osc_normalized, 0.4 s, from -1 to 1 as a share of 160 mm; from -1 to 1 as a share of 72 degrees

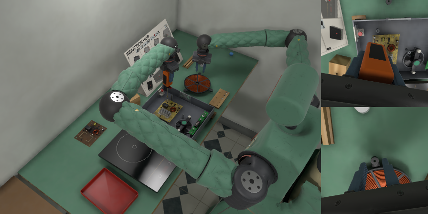R 709 -449 58, 0 0 -100, -90 -44 0, 32. L 726 -143 199, 0 1 -100, -99 15 1, 42. Base. Camera 1 787 1289, 42 -51 -75, -76 -64 0

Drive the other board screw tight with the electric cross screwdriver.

[0.000, 0.000, 0.000, 0.000, 0.000, 0.000, 0.42, -0.003, -0.010, -0.107, 0.000, 0.000, 0.000, 0.42, 0.000, 0.000, 0.000]
